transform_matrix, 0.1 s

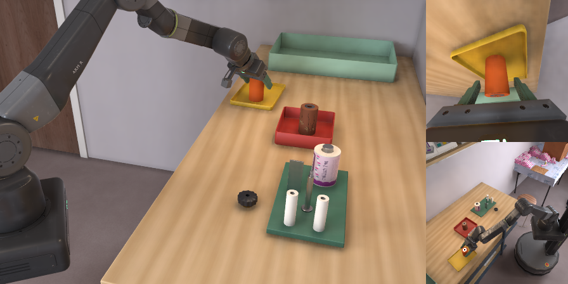R 795 363 842, 57 38 -72, -56 83 0, 75. Base. Camera 253 -861 1372, 26 83 -49, 95 -30 0
matrix: -0.599 -0.560 0.573 0.795 -0.407 0.828 0.385 0.363 -0.690 -0.003 -0.724 0.842; gripper: 0.075
base: 0.000 0.000 0.000

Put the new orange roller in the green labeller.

matrix: -0.597 -0.560 0.574 0.794 -0.402 0.828 0.390 0.363 -0.694 0.002 -0.720 0.843; gripper: 0.035
